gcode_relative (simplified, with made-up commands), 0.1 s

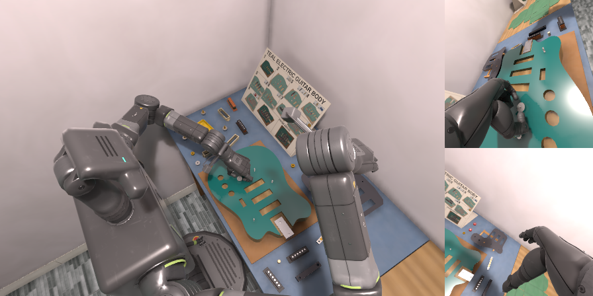R 447 -182 1339, 0 0 -100, 100 0 0, 96, tips 15 -12 123, 21 106 124, 4 106 125, -13 107 122, -28 104 102. L 367 119 882, 0 0 -100, -57 82 0, 16, tips 17 -25 107, 18 -69 108, 6 -43 74, -10 -40 66, -21 -39 59. Base. Camera 126 -319 1890, 21 50 -84, 86 -51 -9

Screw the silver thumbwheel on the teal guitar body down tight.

T2 G91 G1 X-0.2 Y0.7 Z-3.2 A0.0 B-0.1 C11.4 S16.4
